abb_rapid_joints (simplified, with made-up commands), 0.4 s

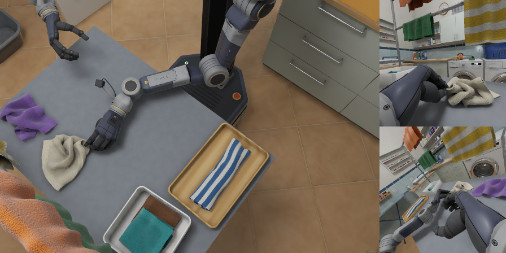R joints 69 46 -58 85 110 -81 10, 469 -205 180, -28 89 -34, 95 30 0, 55, tips 15 12 124, 21 82 126, 4 81 126, -12 82 121, -28 85 110. L joints -17 30 -21 61 -71 -44 118, 690 4 47, 78 -23 -58, -60 -55 -58, 0, tips 13 -40 124, 22 -50 125, 4 -47 125, -12 -47 122, -28 -49 110. Torso joints 542. Base. Camera 766 494 1099, -30 -23 -93, -61 79 0
T_ROB_R: MoveAbsJ [69.0,46.4,-57.8,84.9,110.3,-81.3,9.6], v10, fine, tool0;
T_ROB_R: g_MoveTo 54.5;
T_ROB_R: Set_thumb [14.9,12.1,124.2];
T_ROB_R: Set_index [21.3,81.8,125.5];
T_ROB_R: Set_middle [4.0,81.5,125.5];
T_ROB_R: Set_ring [-12.4,82.2,121.4];
T_ROB_R: Set_little [-27.6,84.9,109.7];
T_ROB_L: MoveAbsJ [-16.9,30.4,-20.5,61.3,-70.5,-43.6,118.2], v10, fine, tool0;
T_ROB_L: g_MoveTo 0.0;
T_ROB_L: Set_thumb [13.1,-40.3,124.0];
T_ROB_L: Set_index [21.6,-49.7,125.5];
T_ROB_L: Set_middle [3.7,-46.8,125.2];
T_ROB_L: Set_ring [-12.5,-47.1,121.6];
T_ROB_L: Set_little [-28.0,-48.7,109.6];
Set_torso [541.8];
Set_base [0.0,0.0,0.0];

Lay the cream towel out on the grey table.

T_ROB_R: g_MoveTo 54.4;
T_ROB_R: Set_thumb [15.0,12.2,124.2];
T_ROB_R: Set_index [21.2,82.2,125.5];
T_ROB_R: Set_middle [4.1,81.6,125.5];
T_ROB_R: Set_ring [-12.4,82.0,121.4];
T_ROB_R: Set_little [-27.5,84.9,109.7];
T_ROB_L: MoveAbsJ [-15.5,29.9,-19.4,68.5,-59.7,-42.2,100.3], v80, fine, tool0;
T_ROB_L: Set_thumb [19.7,-74.1,106.1];
T_ROB_L: Set_index [18.7,-30.1,115.8];
T_ROB_L: Set_middle [5.6,-36.8,119.4];
T_ROB_L: Set_ring [-12.5,-47.9,121.6];
T_ROB_L: Set_little [-27.7,-49.1,109.5];
Set_base [-0.1,0.2,0.0];
